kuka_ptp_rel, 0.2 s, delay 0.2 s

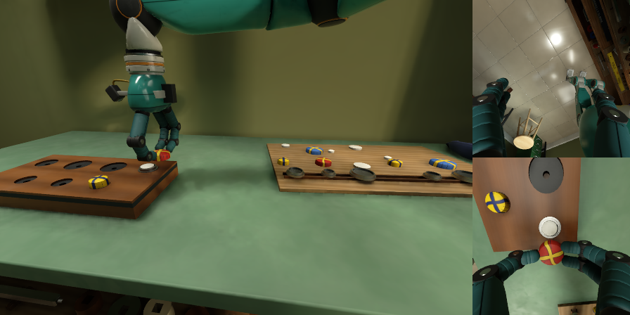R joints 100 59 -75 93 90 -84 105, 542 -173 67, 1 0 -100, 66 -75 1, 29, tips 0 -25 130, 12 21 131, -12 22 131. L joints -43 96 101 119 -61 115 -48, 272 425 312, -1 1 -100, 12 -99 -1, 126, tips 0 75 145, 12 -74 147, -12 -74 147. Torso joints 412. Base. Head -40 21. Camera 171 -60 200, 72 -60 -36, -64 -77 0

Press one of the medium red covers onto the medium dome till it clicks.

R: PTP_REL {A1 0.08, A2 -2.45, A3 -0.19, A4 -3.23, A5 -0.48, A6 0.20, A7 -0.85}
R: GRIP(14.4)
L: PTP_REL {A1 0.04, A2 -0.01, A3 0.09, A4 0.10, A5 0.08, A6 0.05, A7 0.14}
